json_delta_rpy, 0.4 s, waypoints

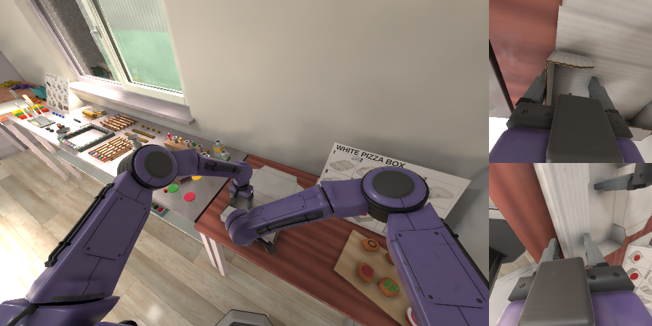R 419 7 53, 40 -17 -90, 83 -36 43, 51. L 565 75 14, 1 -1 -100, -37 -93 1, 77. Base. Camera 127 11 667, 73 9 -67, 12 -99 0

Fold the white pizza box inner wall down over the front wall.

{"right": {"position": {"x": 0.7, "y": 0.1, "z": 9.8}, "rotation": {"roll": 0.1, "pitch": 0.6, "yaw": -0.1}}, "left": {"position": {"x": -0.1, "y": 1.2, "z": -13.1}, "rotation": {"roll": 1.7, "pitch": 0.0, "yaw": -0.1}}}
